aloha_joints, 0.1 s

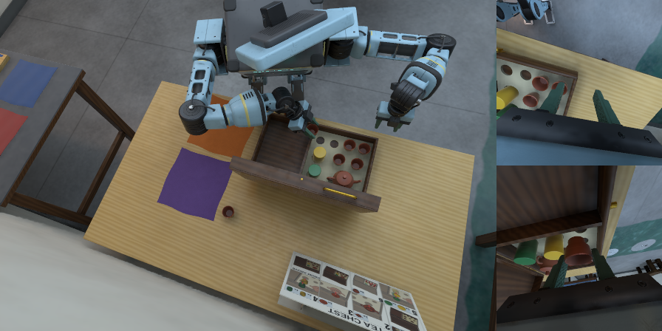R joints 132 9 -91 117 76 -58 41, 381 141 118, 17 56 -81, -96 28 0, 46. L joints 119 82 -66 122 101 -107 27, 393 404 146, 1 0 -100, 26 97 0, 55. Torso joints 314. Base. Camera 941 21 1222, -35 -11 -93, -1 99 -11
[2.085, 1.423, -1.144, 2.130, 1.755, -1.873, 0.469, 0.50, 2.311, 0.166, -1.584, 2.041, 1.322, -1.008, 0.715, 0.41, 0.314, 0.000, 0.000, 0.000]

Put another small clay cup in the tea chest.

[2.085, 1.424, -1.144, 2.130, 1.756, -1.873, 0.468, 0.50, 2.300, 0.044, -1.589, 1.907, 1.319, -0.993, 0.688, 0.39, 0.313, 0.000, 0.000, 0.000]
